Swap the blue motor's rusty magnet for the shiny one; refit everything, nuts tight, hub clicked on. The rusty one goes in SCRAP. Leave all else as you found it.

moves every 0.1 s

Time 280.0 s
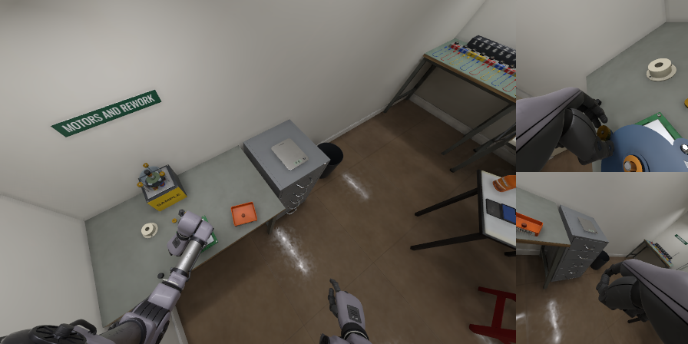C560 R562692235500600500531500595000t532578594i526610621m505541564r489537559l473536554e514635144 L408728287501600502570498571031t515476624i523430625m505430625r489460566l473463559e424654225

L499499499498466500500
L500499499498480500500
hold
L500500499499499500500
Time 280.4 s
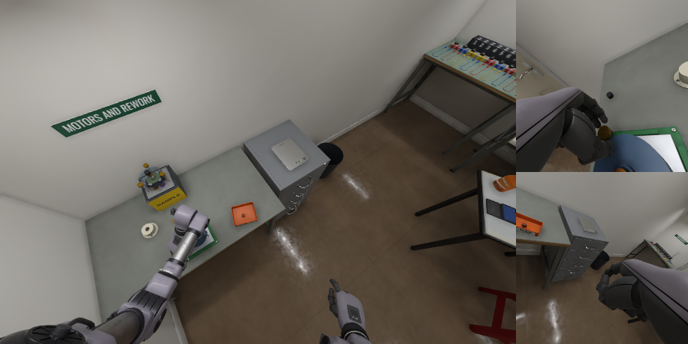C560 R562692235500600500531500595000t532578594i526610621m505541564r489537559l473536554e514635144 L408728286500600500550500586031t515476624i523430625m505430625r489460566l473463559e421653232

hold
Lm500502500
Lt500496500i500504500m500505500
Lm500505500
L500500501500501500500i500504500m500505499
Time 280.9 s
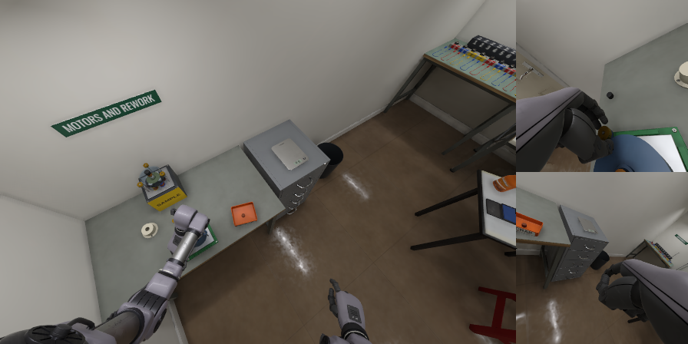C560 R562692235500600500531500595000t532578594i526610621m505541564r489537559l473536554e514635144 L408728286500600500551500586024t515473624i522433625m505434625r489460566l473463559e421653232

L500500501500503500500t500497500i500504500m500505499
L500500500500506500500t500497500i500504500m500505500
L500500500500510500500t500497500i500504500m500499500
L501500500500521500500t500502500i500504500m500499500
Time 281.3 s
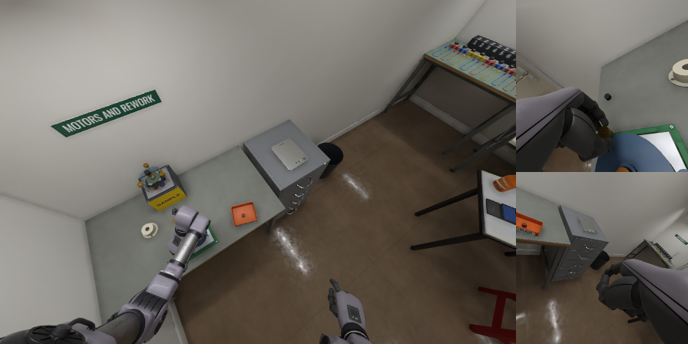C560 R562692235500600500531500595000t532578594i526610621m505541564r489537559l473536554e514635144 L408728286500600500558500582019t515471624i522437625m505436626r489460566l473463559e422653231

L501500500500532500500t500499500i500501500m500503499
L501501499500543500500t500493498i500502499m500507498r500500499l500500499
L501501500500552500500t501485496i500505498m500509497r500500497l500500498
L501500500501556500500t501482495i499507498m500509497l500500497
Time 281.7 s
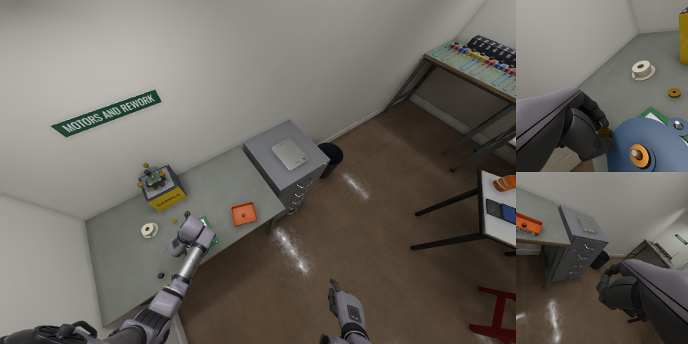C560 R562692235500600500531500595000t532578594i526610621m505541564r489537559l473536554e513635144 L409728286501600499593500537017t515470624i522438625m505437625r489460564l473463558e426653219

L500500500501556500500r500500497
L500500500501558500500t501484495r500500497l500500498
L500500500501557500500l500500498
L500500499501557500500r500500497l500500498
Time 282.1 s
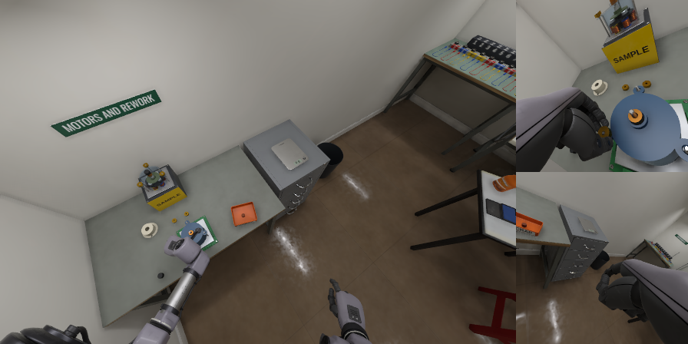C560 R562692234500600500531500595000t532578594i526610621m505541564r489537559l473536554e514635144 L409728286500600499591499459017t515470624i522439625m505438625r489460561l473463555e421649201

L500500499501558500500
L499500499501558499500r500499497l500499498
L499500499500556499500
L499499499500551499500
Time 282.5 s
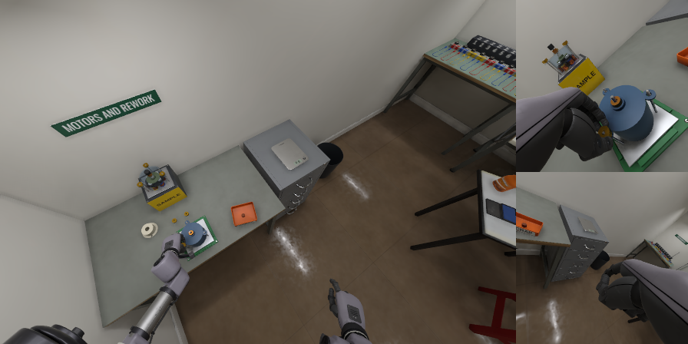C560 R562692235500600500531500595000t532578594i526610621m505541564r489537559l473536554e514635144 L409728286500600499541499409016t516470624i522439625m505438625r488459558l473462553e405642192

L499500500501543499500t500484495r500499499l500499499
L498500500500540499500
L498500500500539499500
L498500500500539499500t499484495r500499499l500499499
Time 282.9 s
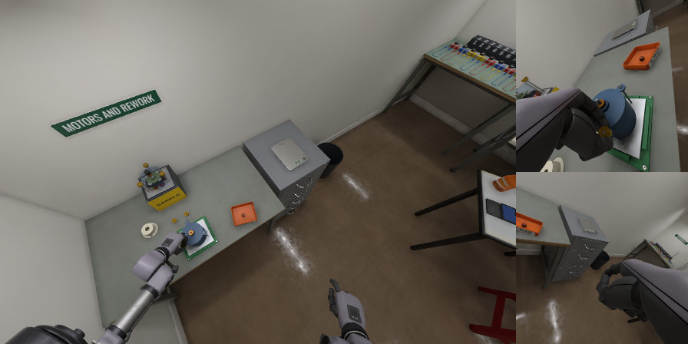C560 R562692235500600500531500595000t532578594i526610621m505541564r489537559l473536554e514635144 L409728286499600500473500404016t516470624i522439625m505438625r488458556l472461552e392636195

L498500500499539499500
L498500500499541500500
L498500500499543500500
L498500501499546499500
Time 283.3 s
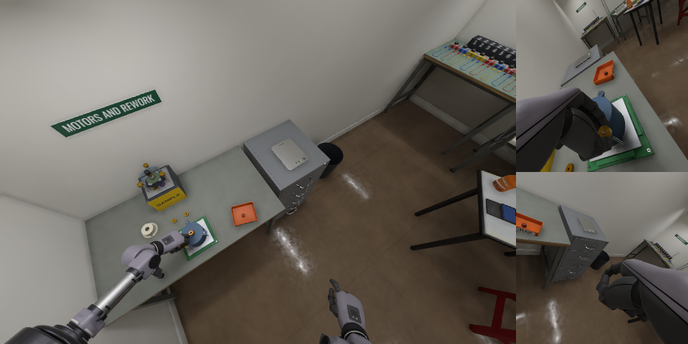C560 R562692235500600500531500595000t532578594i526610621m505541564r489537559l473536554e514635144 L409728285499600501430499429016t516469624i522438625m505438625r488457555l472460551e379631207

L498499501498552499500
L498499501499557499500
L498499501499557499500
L499499502498558499500
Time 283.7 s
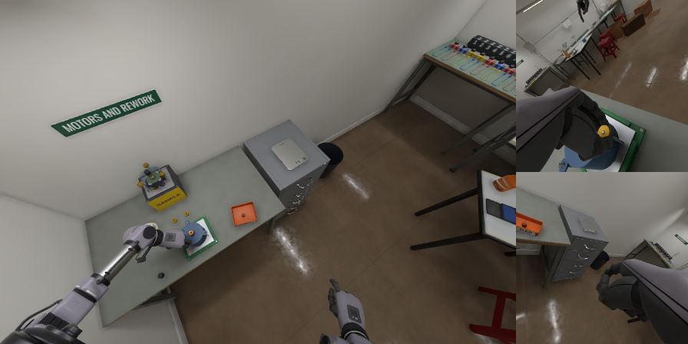C560 R562692234500600500531500595000t532578594i526610621m505541564r489537559l473536554e513635144 L409728285499600501400499505016t515469624i522438625m505437626r488457555l472460551e379633223

L499499502498557500500
L499499502499558500500
L499499502499558501500t499486495i499508497m500510496
L500499502499551501500
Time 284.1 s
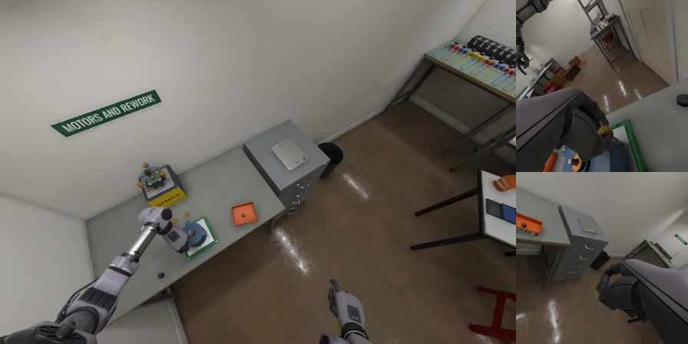C560 R562692235500600500531500595000t532578594i526610621m505541564r489537559l473536554e513635144 L408728286501600502428499569016t515469624i522438625m505437626r488457555l472460551e394643235

L500499502499541501500
L500499502499526501500
L500499501499512501500
hold
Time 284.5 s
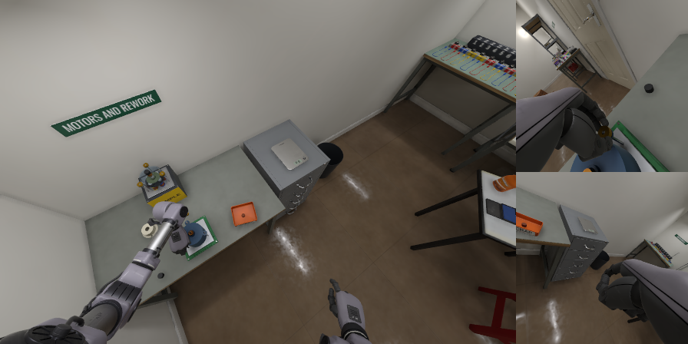C560 R562692235500600500531500595000t532578594i526610621m505541564r489537559l473536554e513635144 L408728286501600501470500595016t515469624i522438625m505437626r488457555l472460551e404648238

hold
hold
L500499501
L500498502
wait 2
Lt499489497i500506498m500507497
Lt500496499i500502499m500503499
Lt500501500i500499500m500499500
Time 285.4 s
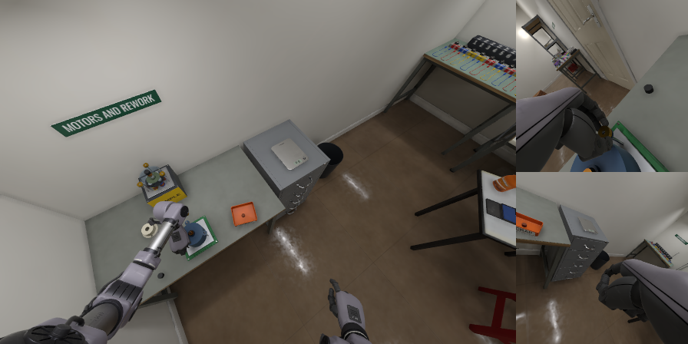C560 R562692234500600500531500595000t532578594i526610621m505541564r489537559l473536554e514635144 L408728286500600500470500595017t515470624i522437625m505437626r488457555l472460551e404648238

hold
Lt500501500
Lt500501500i500500499m500500499
Lt500503500i500498500m500498499
Lt500506500i501494500m500493499r500501503l500501502
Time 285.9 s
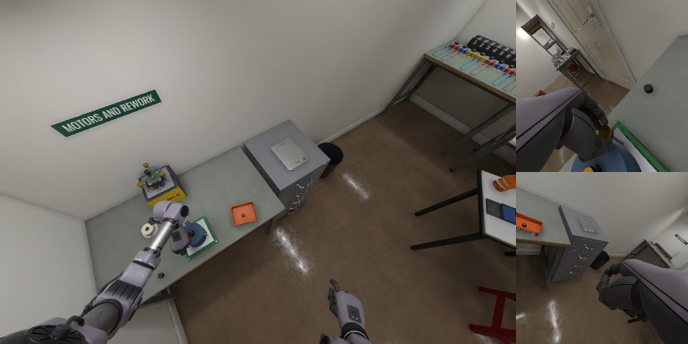C560 R562692235500600500531500595000t532578594i526610621m505541564r489537559l473536554e514635144 L408728286500600500470500596022t515471624i522434625m505434626r488457555l472460551e404648238

L500500500i501493500m500493499r500501505l500502505
Li500496500m500496500r500501505l501502505
Li500499500m500500501r500501506l500501505
Lm500501500r500501505l500500504
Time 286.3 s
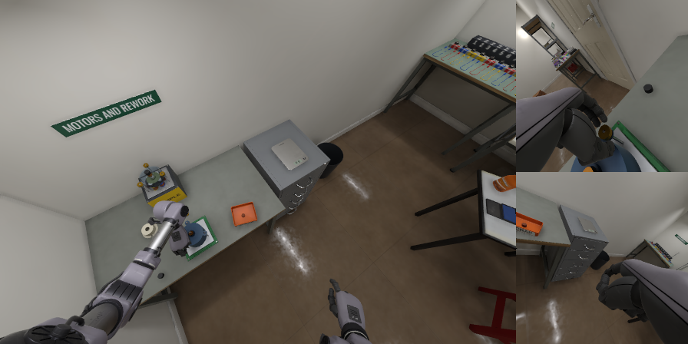C560 R562692235500600500531500595000t532578594i526610621m505541564r489537559l473536554e514635144 L408728286500600500470500596033t515476624i523429625m505428625r488459562l473462557e404648238

L500498500t500501501m500501500r500501504
L500492500
L499485501500497500500
L498480506500484500500
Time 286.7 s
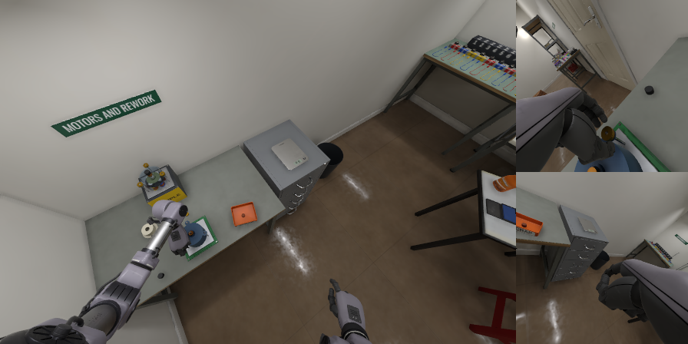C560 R562692235500600500531500595000t532578594i526610621m505541564r489537559l473536554e514635144 L408725286500600500470500595034t515477625i523429625m505429625r489460565l473462559e402647237

L496479514500469500500
L492482527500457500500
L490487538500450500500
L489493546500448499500
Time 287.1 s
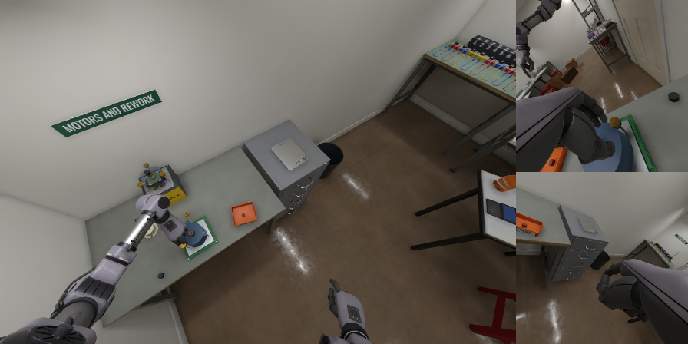C560 R562692235500600500531500595000t532578594i526610621m505541564r489537559l473536554e514635144 L406717296499600500425499566034t515477625i523429625m505429625r489460566l473462559e388639241

L488497550500446499500
L487500552501446499500
L487504550501446500500
L488510543501447500500
